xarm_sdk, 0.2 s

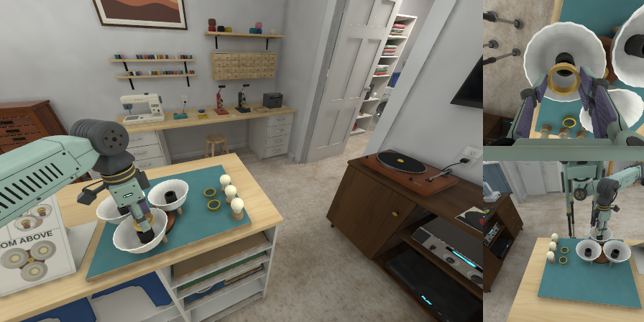R 611 130 151, 0 0 -100, 95 30 0, 50. Base. Camera 240 -31 529, 79 -29 -54, -34 -94 0
arm.set_servo_cartesian([611.0, 129.5, 151.4, -179.7, 0.2, 107.4])
arm.set_gripper_position(351)
base.move(0.0, 0.0, 0.0)

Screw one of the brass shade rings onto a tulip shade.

arm.set_servo_cartesian([610.3, 140.3, 137.5, -180.0, 0.0, 122.8])
arm.set_gripper_position(283)
base.move(-0.1, 0.1, 0.0)
